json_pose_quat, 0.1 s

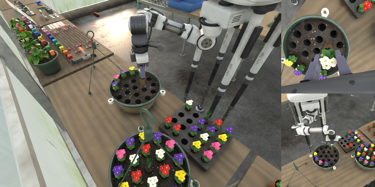R 709 121 1111, -1 0 -100, 26 97 0, 33. Base. Camera 910 635 1557, -23 -64 -73, -92 39 -5
{"arm": {"position": [0.709, 0.121, 1.111], "rotation": [0.007, -0.129, -0.992, 0.000], "gripper": 0.033}, "base": [0.000, 0.000, 0.000]}

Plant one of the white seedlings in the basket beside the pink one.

{"arm": {"position": [0.735, 0.074, 1.110], "rotation": [0.005, -0.130, -0.992, 0.001], "gripper": 0.032}}
